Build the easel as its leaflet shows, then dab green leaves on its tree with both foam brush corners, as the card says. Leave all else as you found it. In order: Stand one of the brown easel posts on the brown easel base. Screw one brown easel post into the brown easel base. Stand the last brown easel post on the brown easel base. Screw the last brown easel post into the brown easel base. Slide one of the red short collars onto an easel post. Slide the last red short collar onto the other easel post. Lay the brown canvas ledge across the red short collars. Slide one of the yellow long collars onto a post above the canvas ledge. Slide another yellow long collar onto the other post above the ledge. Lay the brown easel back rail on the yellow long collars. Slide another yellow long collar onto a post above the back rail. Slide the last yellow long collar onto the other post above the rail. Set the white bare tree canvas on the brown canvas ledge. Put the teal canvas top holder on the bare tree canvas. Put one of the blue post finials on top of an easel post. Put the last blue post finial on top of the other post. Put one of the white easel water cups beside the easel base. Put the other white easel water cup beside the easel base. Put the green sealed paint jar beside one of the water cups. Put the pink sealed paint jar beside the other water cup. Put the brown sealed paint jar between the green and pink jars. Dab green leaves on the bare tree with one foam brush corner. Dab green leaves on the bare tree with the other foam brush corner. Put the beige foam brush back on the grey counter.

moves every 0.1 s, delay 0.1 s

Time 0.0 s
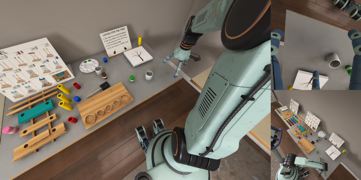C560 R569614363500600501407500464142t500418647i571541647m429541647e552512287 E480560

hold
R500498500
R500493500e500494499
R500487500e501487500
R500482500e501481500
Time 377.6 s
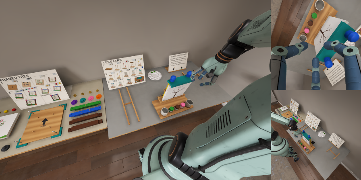C553 R593595341492599510466488593041t500472647i525514646m475514646e553506266 E483553

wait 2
Rt500503501i499500501m501500501
Rt500516502i494498502m504498503
Rt500537497i492499508m506496507
Rt500552486i492500508m508494508
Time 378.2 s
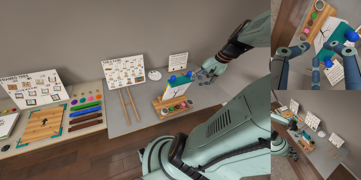C553 R593595342492599510466488593037t500477648i524514647m476514647e553506266 E483553

Rt500545482i492499505m508495505
hold
Ri495498500m503498500
Rt500502498i497498499m502499500
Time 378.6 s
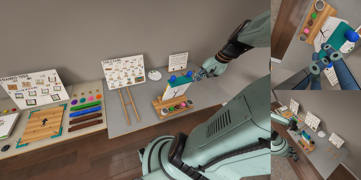C553 R593595342492599510466488593031t500531632i515513655m483509655e553506266 E483553

Rt500491506i490493490m509495491
Rt500481511i497495476m505498476
Rt500472515i502497461m498502460
Rt500479509i510503463m493505465
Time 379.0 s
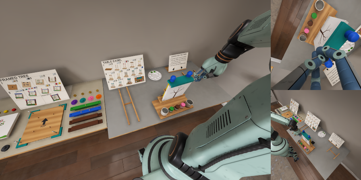C553 R593595342492599510466488593009t500521638i507505640m492503640e553506266 E483553

Rt500483508i507505474m494505478
Ri502504490m498503488
Rt500494502i502502497m498502495
Rt500495502
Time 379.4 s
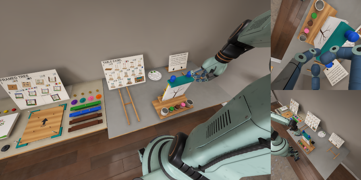C553 R593595342492599510466488593011t500505645i516509610m484509611e553506266 E483553

Rm499501498 B504498500
B515493500
B529486500
B540481500
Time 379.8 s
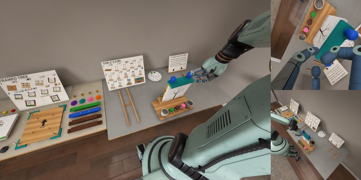C553 R593594342492599511466487593009t500500647i516509609m483510608e553506266 E483553

B545478500
B543479500
B534483500
B520491500
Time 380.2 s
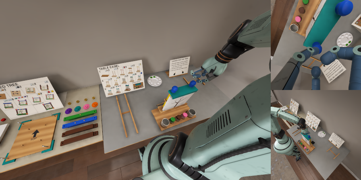C553 R593595341492599510466488593009t500500647i516509609m483510608e553506263 E483553

hold
hold
hold
hold
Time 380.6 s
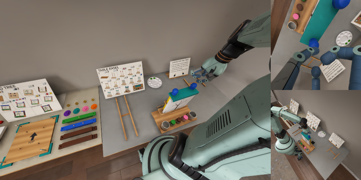C553 R593595342492599510466488593009t500500647i516509609m483510608e553506267 E483553

hold
hold
hold
R494501503498499499500
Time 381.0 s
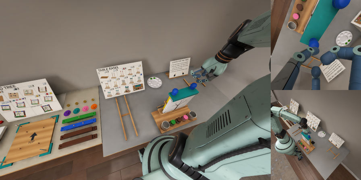C553 R593595342492599510466488593009t500500647i516509609m483510608e553506266 E483553

R488504510495498498500
R480512516491497496500
R473521521489495495500
R468531525486493493500
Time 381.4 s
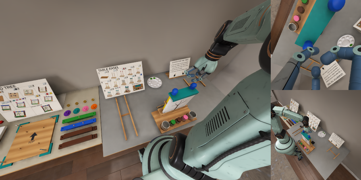C553 R587598346497600500463499593009t500500647i516509609m483510608e554507271 E483553

R468540526483493491500
R473549523480492490500
R481555518480491489500
R490557510481491487500
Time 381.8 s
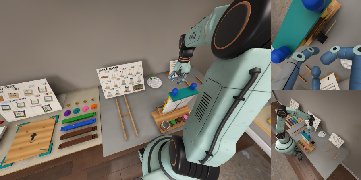C553 R574618356512595473454530584009t500500647i516509609m483510608e555515294 E483553

R496559504481491487500
R500560500483492488500
R502561497486494489500
R502559497493496494500
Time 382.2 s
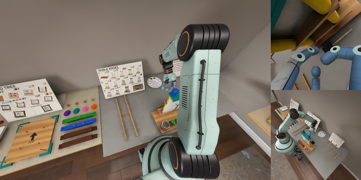C553 R574644357534580451454560565009t500500647i516509609m483510608e551534320 E483553

R502559496
R503551496
R502543497
R501531499
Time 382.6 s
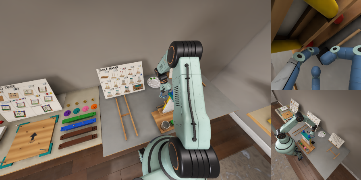C553 R575668355538576448454565561009t500500647i516510609m483510608e549551333 E483553

R500521500
R500510500
hold
hold
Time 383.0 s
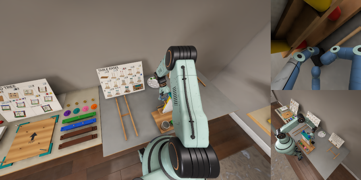C553 R575676355538577448454564562009t500500647i516510609m483510608e549557337 E483553

hold
R500507499
R499515498
R499520499
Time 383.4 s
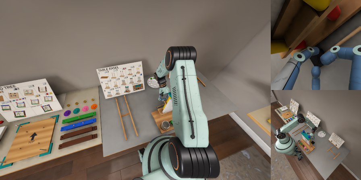C553 R575678355538577449454564562009t500500647i516510609m483510608e550558337 E483553

R500521500500501500500
R500519500
R500515499500500500500
R500508500
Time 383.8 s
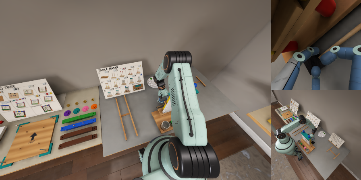C553 R574686354538577448455564562009t500500647i516510609m483510608e550565340 E483553

R500502500
hold
hold
hold
R500502500
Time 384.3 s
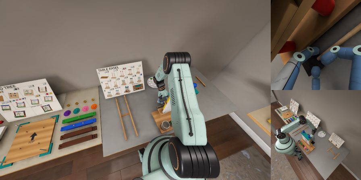C553 R574688354538577448455564562009t500500647i516510609m483510608e549566341 E483553

R500505500
R500506500
R500506500
R500506500
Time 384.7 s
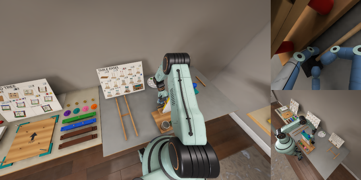C553 R574690354538577448455564562009t500500647i516510609m483510608e549568341 E483553

R500505500
R500505500
R500506500
R500505500
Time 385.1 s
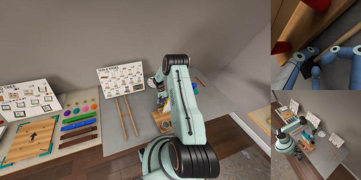C553 R574692354538577448455564562009t500500647i516510609m483510608e550570342 E483553

R500503500
R500500499
Rm500500501
hold
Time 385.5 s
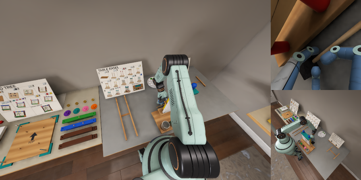C553 R574692354538577448455564562009t500500647i516510609m483510608e549570342 E483553

hold
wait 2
R499499505
R496498510
R494499513
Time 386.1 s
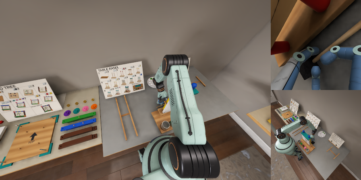C553 R574692355538577448455564562009t500500647i516510609m483510609e549570342 E483553

R493500515
R493500515
R494500515
R494501515
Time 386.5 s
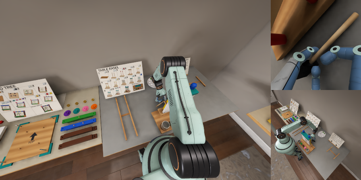C553 R571692361538577448455564562009t500500647i516510609m483510609e548574343 E483553

R494500514
R495495510
R497488506
R500477501
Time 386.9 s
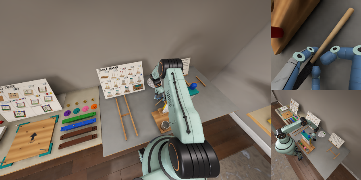C553 R569691367538577448455564562009t500500647i516510609m483510609e546577344 E483553

R501470498
R501472498
R501479498
R501489499
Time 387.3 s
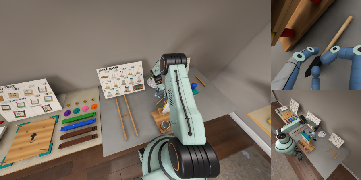C553 R569680367538577449454564562009t500500647i516510609m483510609e546568341 E483553

hold
R500500500
hold
hold
R503500501503499502500
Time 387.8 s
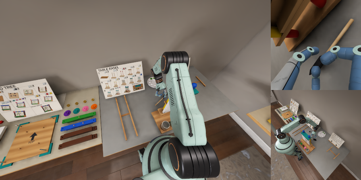C553 R569677367538577448455564562009t500500647i516510609m483510609e547565340 E483553

R507500503505498504500
R510499503506497505500
R510499504508497506500
R510499504508497506500
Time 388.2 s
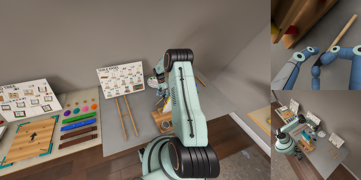C553 R572677368535583456449556565009t500500647i516510609m483510609e549561339 E483553

R511499503508497506500
R510501503508497506500
R508503503506497505500
R505509502504498503500
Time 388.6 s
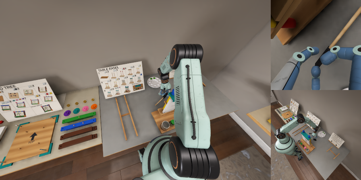C553 R576677370528590467441543568009t500500647i516510609m483510609e553555336 E483553

R501516501
R496513504
R493506508
R491502510
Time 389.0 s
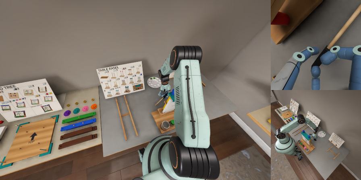C553 R576682372527591470440541568009t500500647i516510609m483510609e554557337 E483553

R490500511
R491498510
R494494508
R498484503
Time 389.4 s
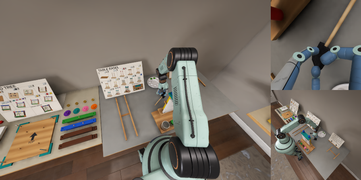C553 R572682376527591469440541568009t500500647i516510609m483510609e552560338 E483553

R500475500
R501474498
R501480498
R501488500
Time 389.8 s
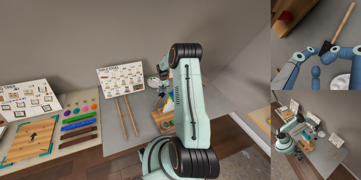C553 R572673376527591470440541569009t500500647i516510609m483510609e552554335 E483553

hold
hold
hold
Rt500496502i501500504m499500504
Rt500476507i509505520m492505520
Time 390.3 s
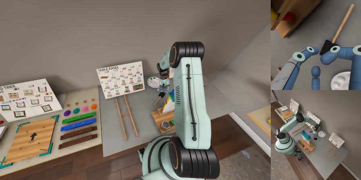C553 R572670376527591470440541569009t500500647i516510609m483510609e552552334 E483553

Rt500453508i529517536m471517536
Rt500435501i543525533m457525533
Rt500444494i545526517m455526517
Rt500463492
